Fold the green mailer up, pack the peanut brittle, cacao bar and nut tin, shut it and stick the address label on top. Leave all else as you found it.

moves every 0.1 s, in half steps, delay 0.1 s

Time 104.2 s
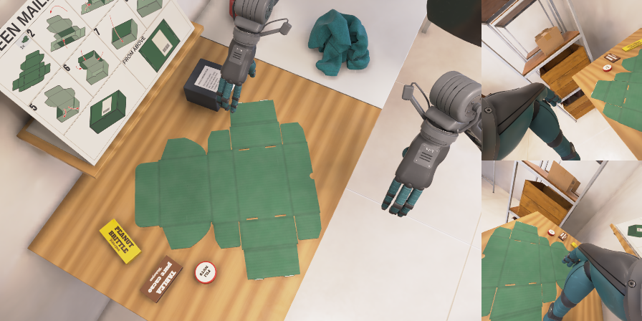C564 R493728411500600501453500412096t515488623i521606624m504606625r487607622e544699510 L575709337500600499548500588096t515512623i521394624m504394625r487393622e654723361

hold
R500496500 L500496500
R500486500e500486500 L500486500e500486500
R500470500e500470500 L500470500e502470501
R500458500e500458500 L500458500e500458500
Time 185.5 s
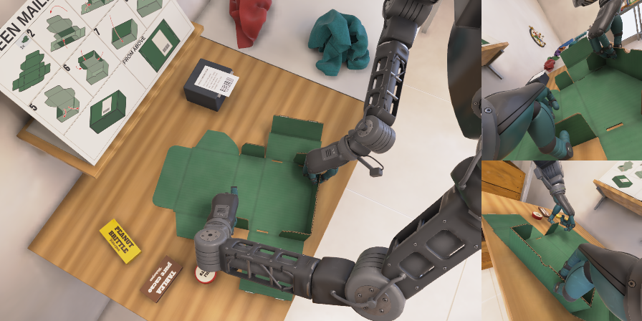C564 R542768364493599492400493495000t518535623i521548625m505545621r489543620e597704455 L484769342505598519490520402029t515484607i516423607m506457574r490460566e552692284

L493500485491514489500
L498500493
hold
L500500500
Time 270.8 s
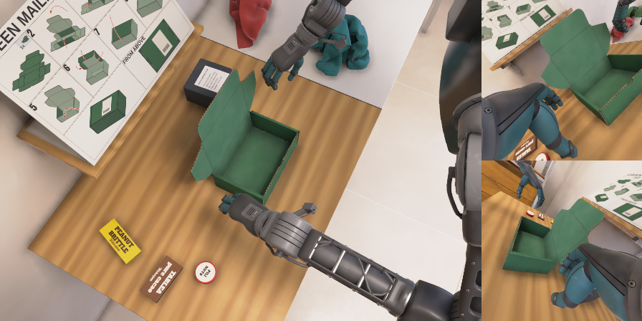C564 R522748430488599493415486450042t515519624i521575625m504575625r487576622e597652501 L492748332490599509573514433080t514501625i521406626m504405626r488405622e593695265

B509551438
B505544446
B502532460
B501517478
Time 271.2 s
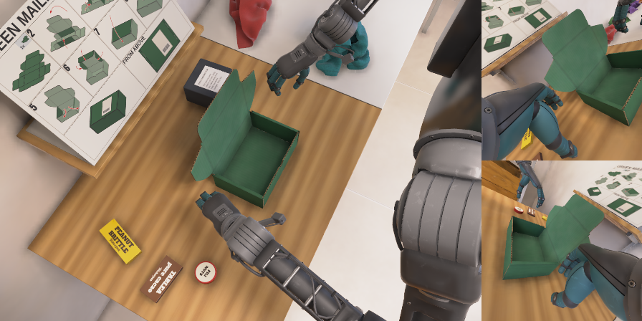C564 R525748424487599495407486465042t515519624i521575625m504575625r487576622e611652481 L479748333491599510561513422080t514501625i521406626m504405626r488405622e565695249

hold
hold
hold
hold
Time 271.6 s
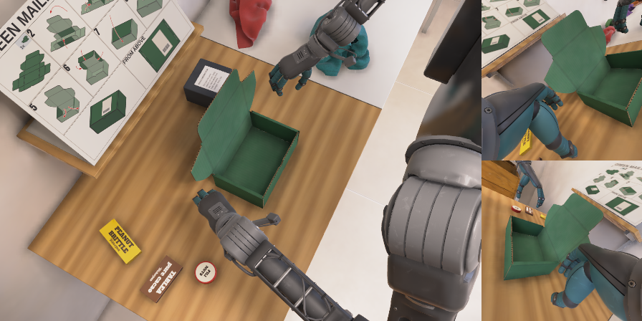C564 R526748424487599496406486467042t515519624i521575625m504575625r487576622e615652476 L478748334492599511559513420080t514501625i521406626m504405626r488405622e559695247

hold
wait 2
Li500499500
Lt501502500i500496500m500498500r500507500
Lt501506500i501493500m501494500r500533491
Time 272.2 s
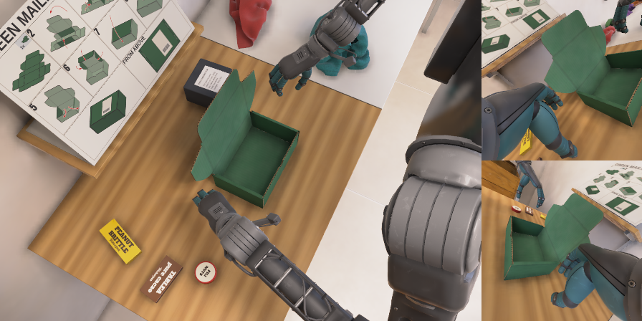C564 R526748424487599496407486467042t515519624i521575625m504575625r487576622e615652477 L478748334492599511559514420081t514501625i521405626m504405626r488405622e559695247

Lt500510499i502491499m502491500r502551468
Lt500509498m502490500r502544451
Li501496499r502521457
Lr501505475
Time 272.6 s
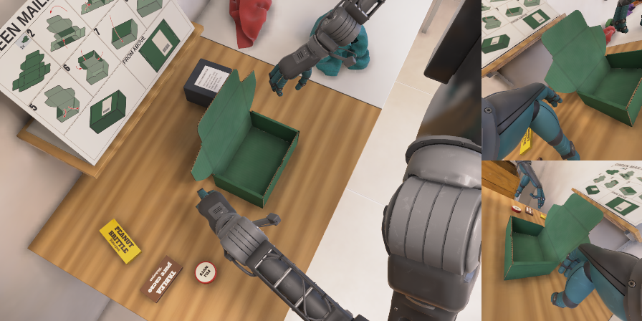C564 R526748424487599496407486467042t515519624i521575625m504575625r487576622e615652477 L478748334492599511559514420096t515511623i523396625m506395626r490458583e559695247

hold
Lr500501496
L490502499502492501500t500490501i500511501m500512499r500500498
L473506493504478501500m500512500
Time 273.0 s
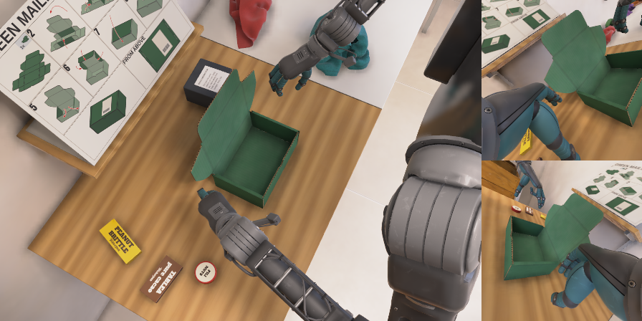C564 R525748424487599496407486467042t515519624i521575625m504575625r487576622e615652477 L477748334492599511559514421096t515512623i523394624m506394626r490460567e559695247

L459510490506470500500t500491501i500506500
L455510491506466500500m500501500
L455510489504466499500t500498500i500501500m500501500
L457510490506464502500
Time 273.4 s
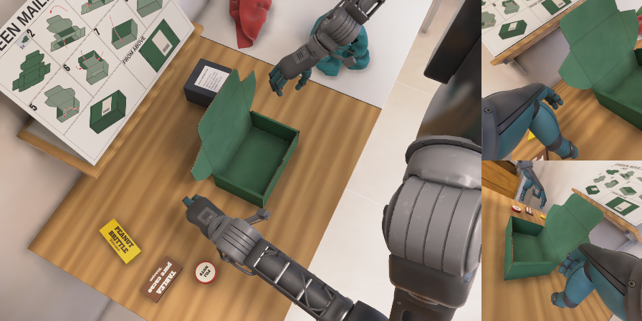C564 R525748424487599496407486467042t515519624i521575625m504575625r487576622e615652477 L469750332489599513575517436083t515502624i523403625m506405625r490460566e563699255

L457512490506464502500m500501500
L456512491506466502500e502516551
L454510493504466499500e489512539
L455510491504466499500e486512540
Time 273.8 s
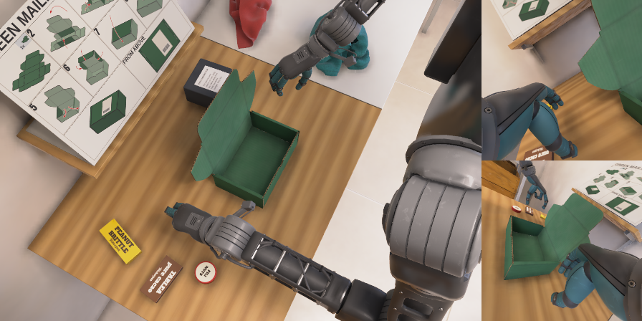C564 R526748424487599496406486467042t515519624i521575625m504575625r487576622e615652477 L460752331486598514588519456080t515501624i523405625m506406625r490460566e566703267

L456510493506466502500e490512543
L457510496506466502500e487512544
L456510493506466502500e482510547
L454510493506464502500e479508548
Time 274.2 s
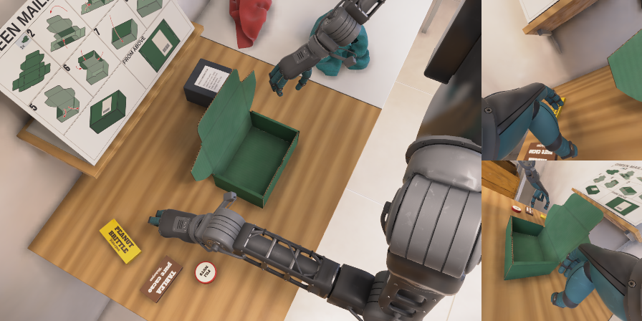C564 R526748424487599496406486467042t515519624i521575625m504575625r487576622e615652477 L449754329482597514596521483080t515501624i523405625m506406625r490460566e563705276

L455510495504464499500e476506547
L456510498504466499500e472506545
L454510497506466502500e469504542
L456510498506466502500e465502541
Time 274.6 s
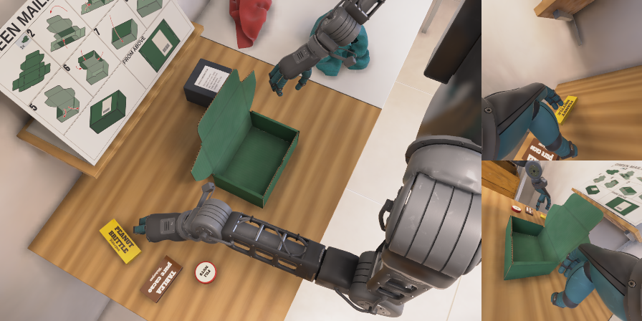C564 R525748424487599496407486467042t515519624i521575625m504575625r487576622e615652477 L439756328478597513597521510080t515501624i523405625m506406625r490460566e558707286

L456510498504466499500e460498537
L456510500504466499500e456496536
L454510499506466502500e452494530
L456510498506464502500e447494526
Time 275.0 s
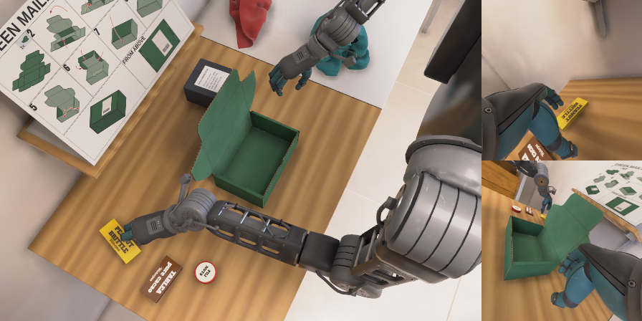C564 R525748424487599496407486467042t515519624i521575625m504575625r487576622e615652477 L430759328475596512592520535080t515501624i523405625m506406625r490460566e549707294

L456510498506464500500e444490523
L454510499506466500500e438486521
L454510499504466499500e434482520
L454510497504466499500e432478519
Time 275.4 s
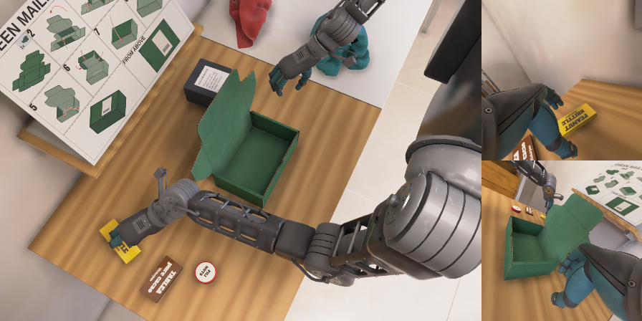C564 R526748424487599496407486467042t515519624i521575625m504575625r487576622e615652477 L420761328471595509579518558080t515501624i523405625m506406625r490460566e537705299

L465506498504474501500e446480515
L484502499502486501500e474490508
Le493498502
hold
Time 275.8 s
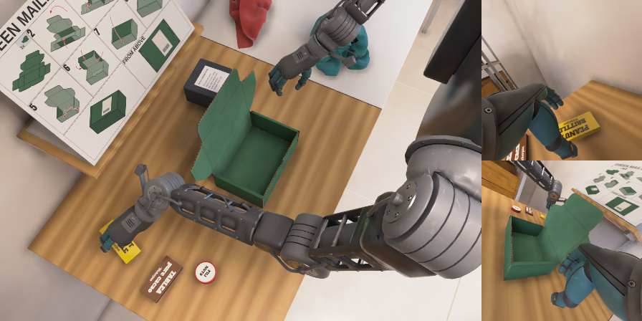C564 R525748424487599496407486467042t515519624i521575625m504575625r487576622e615652477 L414762327470595507569517570080t515501624i523405625m506406625r490460566e527701303

hold
L486520497503500497500e474490489
L475542493506500494500e449480483
L468544489506500494500e441474486
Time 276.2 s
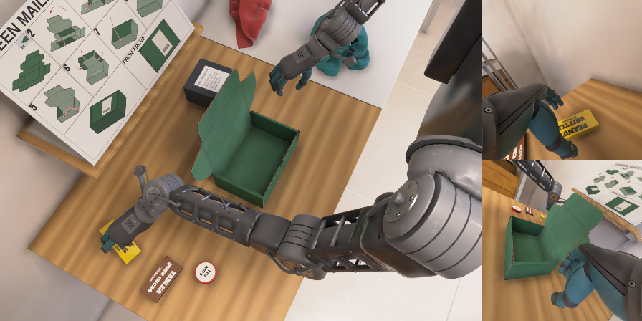C564 R526748424487599496406486467042t515519624i521575625m504575625r487576622e615652477 L413765327472596508569514571080t515501624i523406625m506406625r490460566e525700302

L475542492506500494500e452476498
L485538495506500494500
L493532496506502494500
L497526497506502494500
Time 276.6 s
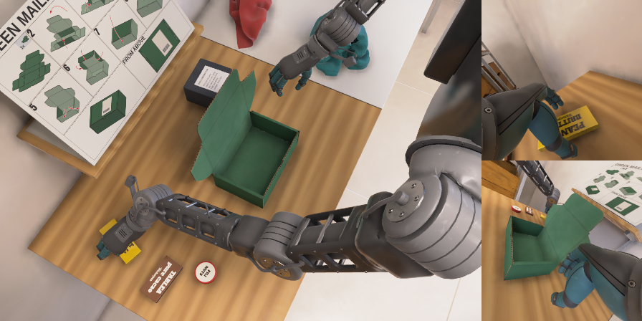C564 R526748424487599496407486467042t515519624i521575625m504575625r487576622e615652477 L408774326476596513570508571080t515501624i523406625m506406625r490460566e514695301

L499526497506502494500
hold
L500506500
hold
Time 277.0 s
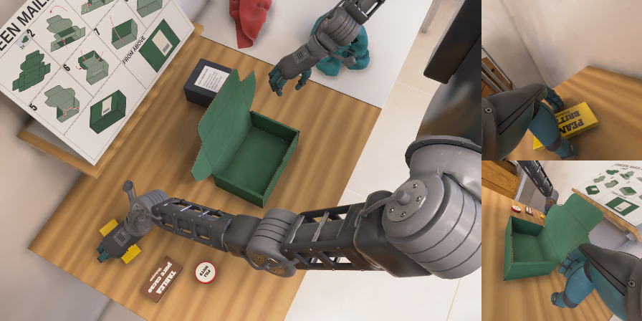C564 R525748424487599496407486467042t515519624i521575625m504575625r487576622e615652477 L407777326479597516571504570080t515501624i523406625m506407625r490460566e511693302

L504506501
Lt500492501i501506500m500506501
L504504501t500486500i501512500m500512500
L504502501i500512500
Lt500489500i500512500m500512500
Lt499489500i500512500m500512500
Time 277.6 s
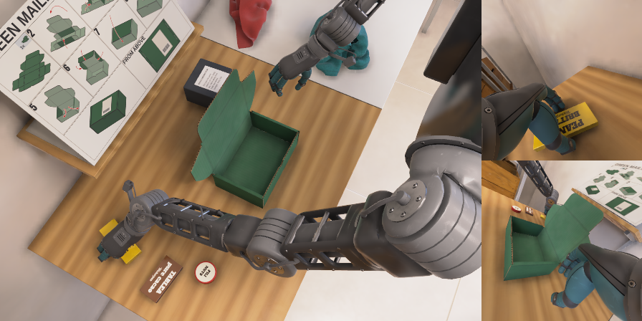C564 R525748424487599496407486467042t515519624i521575625m504575625r487576622e615652477 L407777326479597516571504570065t516493624i524414625m506413625r490460566e511693302

Lt499490500i500510500m500511500
Lt500498500i499500500m499500500r500500499
L504502501t501494499i499500499m500498499r500500497
L504492501t501490498i499502499m500500499
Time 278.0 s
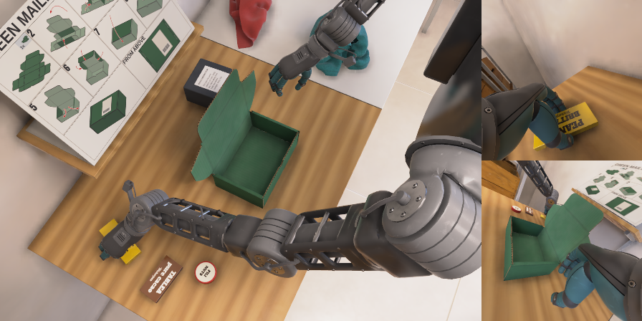C564 R525748424487599496407486467042t515519624i521575625m504575625r487576622e615652477 L407777326479597516571504570047t515485625i524424626m507423625r490460566e511693302

L504476499t501491499r500500497
L504458499497500503500t500490499i500509499m500507499r500500497
L511448499494500506500e531520472
L530442500493502508500r500500497e541526448
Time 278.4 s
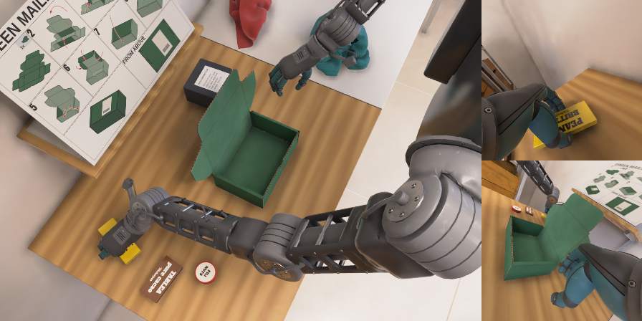C564 R525748424487599496407486467042t515519624i521575625m504575625r487576622e615652477 L408773326479597515571505570046t515483624i523422625m507421625r490460562e515696300

L549442500493508508500t501489498i499507499r500499497e552528435
L567454502494520506500e566528432
L570468505497528503500r500499497e568522432
L548484502498520499500
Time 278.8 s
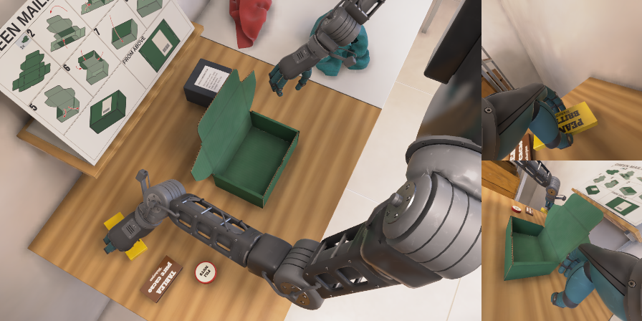C564 R525748424487599495407486467042t515519624i521575625m504575625r487576622e615652477 L418761326474596512575512565046t515484624i524424625m507423625r490459559e525701287

hold
Lm499504500r500499499
hold
L506500500500504500500
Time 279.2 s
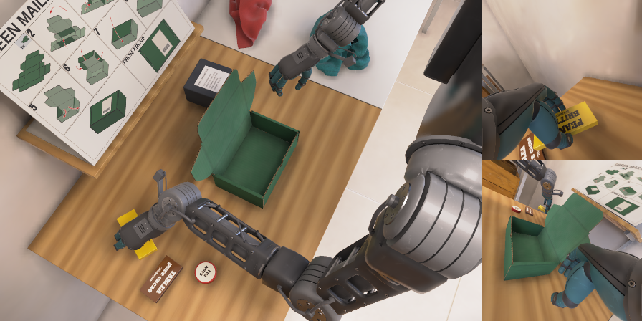C564 R525748424487599496407486467042t515519624i521575625m504575625r487576622e615652477 L423759326475596513581513558046t515484624i523424625m506423625r490458557e531703282

L531492502501516498500
L559486501501528498500
L574486500501534498500
L575484502501536498500
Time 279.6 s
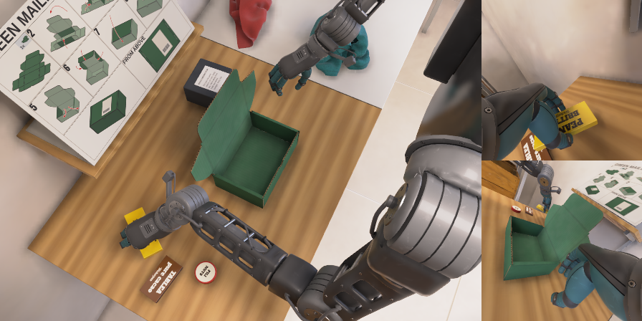C564 R525748424487599496407486467042t515519624i521575625m504575625r487576622e615652477 L430757326478596516586512549046t515484624i523424625m506423625r490457556e536703275

L575482504501536498500e538482420
L575484504501536498500
L573486508501536496500
L571486516503538497500
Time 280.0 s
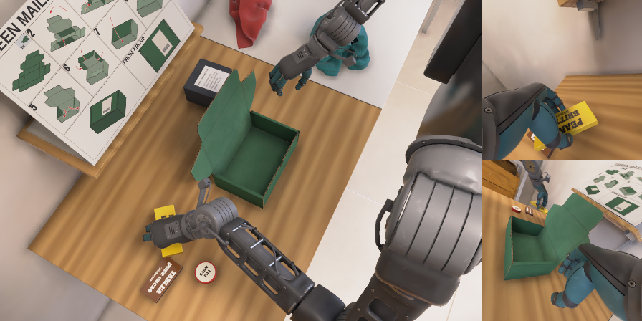C564 R526748424487599495407486467042t515519624i521575625m504575625r487576622e615652477 L447754327483596521596511524046t515484624i523424625m506423625r490457556e544700259

L569488521503538499500
L566490523501536498500
L566492531501536498500
L563494538501536498500
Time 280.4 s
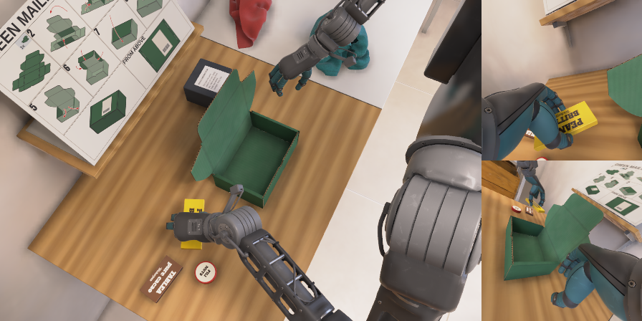C564 R526748424487599495407486467042t515519624i521575625m504575625r487576622e615652477 L462751331491596525599510497046t515484624i523424625m506423625r490457556e547694247

L562496542501536496500e480478472
L562496547501536496500e475480479
L562496553501534498500e476488490
L563498562501534498500e480500504
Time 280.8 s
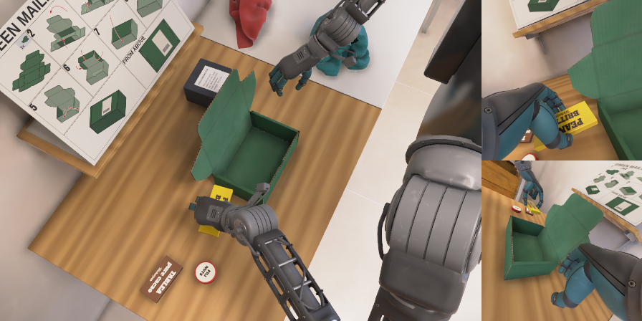C564 R525748424487599496407486467042t515519624i521575625m504575625r487576622e615652477 L476750339500596526595508470046t515484624i523424625m506423625r490457556e545690241

L560500571501528498500e485514520
L554502578501522498500e493526538
L548506582501514498500e501534553
L541508584501508498500
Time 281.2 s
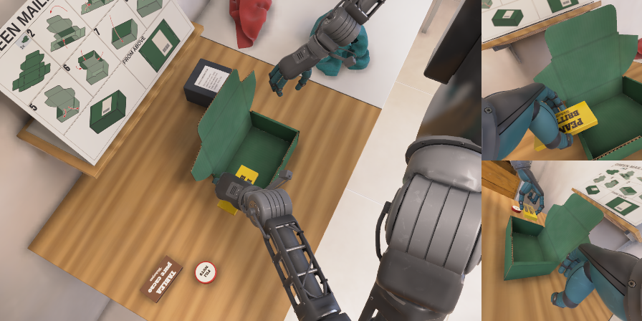C564 R525748424487599496406486467042t515519624i521575625m504575625r487576622e615652477 L490750354506596526587507451046t515484624i523424625m506423625r490457556e542692245

L538508587500506500500
L538510587500506500500
L538508587
L534506579500504500500
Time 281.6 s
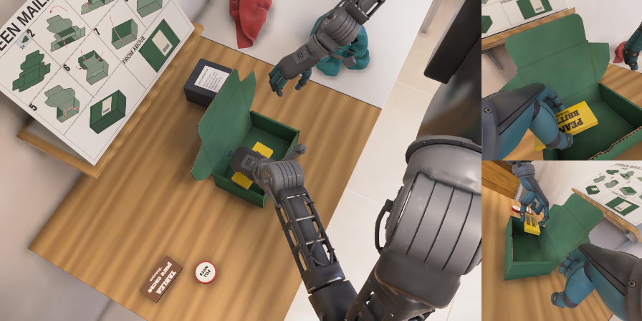C564 R526748424487599496406486467042t515519624i521575625m504575625r487576622e615652477 L499753372508596525584507447046t515484624i523424625m506423625r490457556e544701260

L523504550
L507502517
hold
hold
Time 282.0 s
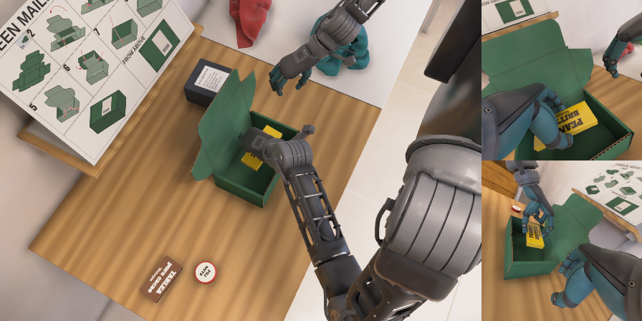C564 R526748424487599496406486467042t515519624i521575625m504575625r487576622e615652477 L504754383509597525583507445046t515484624i523424625m506423625r490457556e547704270

L497526503501500498500
L496552505
L494564506499498497500e494504517
L494562506497498497500
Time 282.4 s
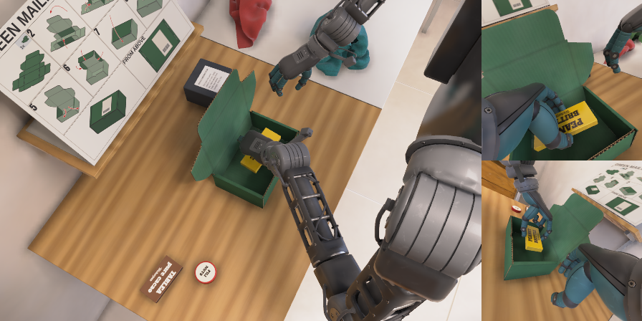C564 R526748424487599496406486467042t515519624i521575625m504575625r487576622e615652477 L503759383509596525583506445046t515484624i523424625m506423625r490457556e547704271

L494554504499498497500m500505499r500499499
L497544501
L498534499
L498526499
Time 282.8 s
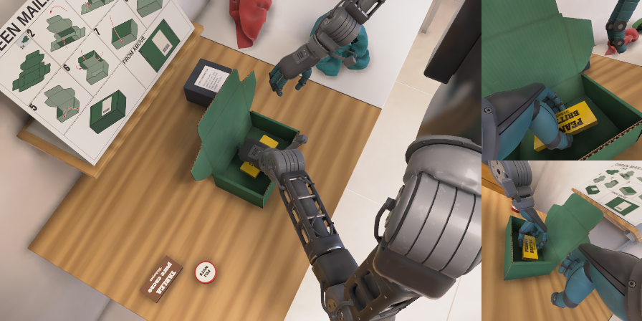C564 R526748424487599496406486467042t515519624i521575625m504575625r487576622e615652477 L502771384511596524584504446046t515484624i523424625m506423625r490457556e546705275

L500522500
L502522501
L500514500498500499500
hold
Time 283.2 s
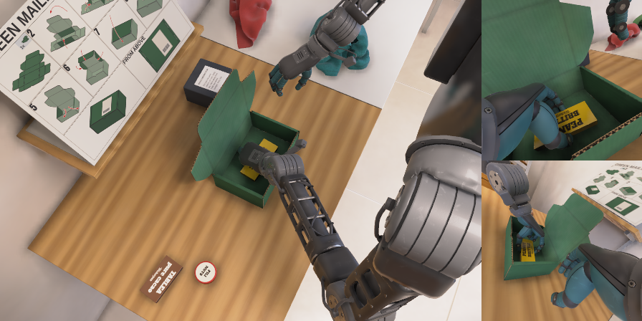C564 R526748424487599496406486467042t515519624i521575625m504575625r487576622e615652477 L502777384511596524584504446046t515484624i523424625m506423625r490457555e547706277

hold
hold
hold
R499500497499498502500t500502500i500499500m500499500r500498500
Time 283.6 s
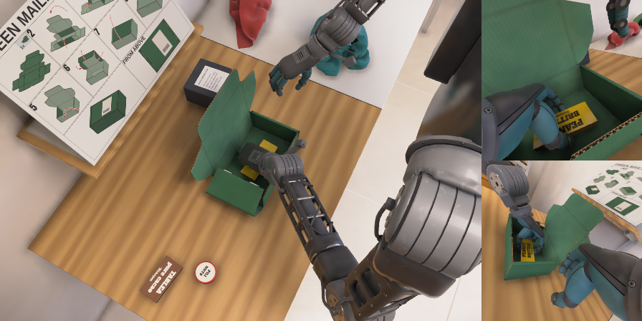C564 R526748424487599496407486467042t515519624i521575625m504575625r487576622e615652477 L502777384511597523584504446046t515484624i523424625m506424625r490457555e547706277

R496502492494488506500t500513500i500488500m500488500r500488500
R494506485487478513500r500488500
R493508483486472516500t500512500i500488500m500488500r500488500
R496508480486470516500t501507498i500496499m500498499
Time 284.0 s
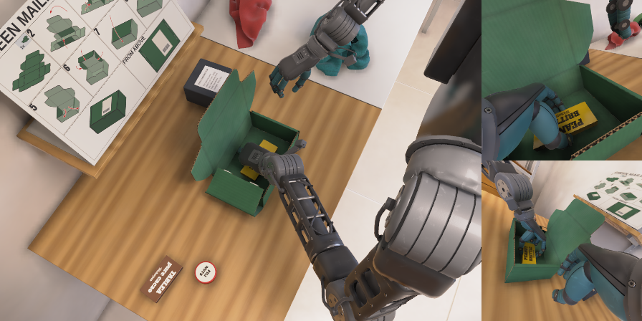C564 R524749422483598490410480461024t515528624i521566626m504567625r487567622e615653476 L502777384511597523584504446045t515484624i523424625m506424625r490457555e547706277

R494506481484472516500t500502500i500497500m500497500
R494506481483472518500t501507498i500495499m500497499
R494508481483472518500t502517494i500489497m500493498
R492508480486470516500t500503499i500498499m500499499 Lt500488499i500506500m500504499
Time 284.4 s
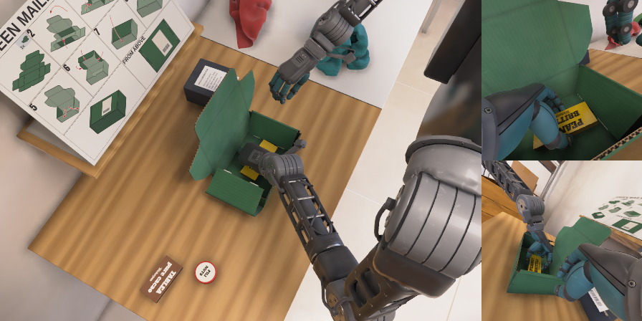C564 R523750417474593475424464446012t515534624i521561625m504562625r487561622e613657475 L502777384511597523584504446046t515484624i523424625m506424625r490457555e547706277

R491508482486470516500t501508497i500495498m500497499
R492508480484472516500t499490504i500505502m500503502
R494508481484472516500t499491503
R492510480484472516500i500505502
